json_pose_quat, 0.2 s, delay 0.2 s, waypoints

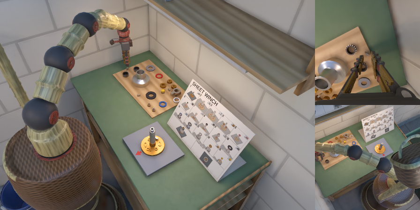R 601 549 71, 0 0 -100, 27 96 1, 26. Base. Camera 128 -778 1104, 33 61 -72, 88 -47 0
{"arm": {"position": [0.601, 0.549, 0.071], "rotation": [0.001, 0.136, 0.991, 0.003], "gripper": 0.026}, "base": [0.000, 0.000, 0.000]}

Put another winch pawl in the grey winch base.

{"arm": {"position": [0.605, 0.552, 0.072], "rotation": [0.000, -0.177, 0.984, 0.001]}}
